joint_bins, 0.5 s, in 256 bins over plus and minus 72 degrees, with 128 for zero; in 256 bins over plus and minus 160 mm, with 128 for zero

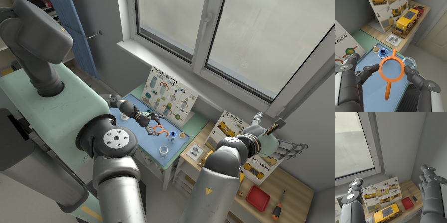R joints 76 125 -56 139 -40 -23 -148, 456 -550 669, 90 -32 -29, -33 -95 2, 126, tips 0 -75 145, 23 74 147, 0 74 147, -23 74 147. L joints 8 26 -49 114 -28 -45 124, 421 -78 201, 40 -61 -68, -84 -55 0, 52, tips 0 37 145, 23 -78 145, 0 -33 146, -23 -78 145. Torso joints 849. Base. Camera -16 -467 1139, 49 37 -79, 67 -74 7

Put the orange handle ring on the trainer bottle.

128 128 128 128 128 128 128 255 128 128 128 128 128 128 128 128 128 128 128 128 123 107 91 111 222 120 85 76 128 128 128 128 128 128 128 128 128 128 128 128 128 128 128 128
